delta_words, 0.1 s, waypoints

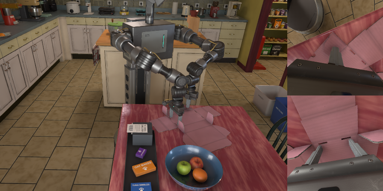R 230 818 1169, 0 100 0, -43 0 90, 86. L 342 806 1325, 0 100 0, 82 0 -57, 0. Base. Camera 832, 1 48 88, 100 -3 0

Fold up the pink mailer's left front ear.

R left 1 down 8 tipaway 0 open 1 L left 1 up 66 near 2 tipnear 1 open 40 B500500500
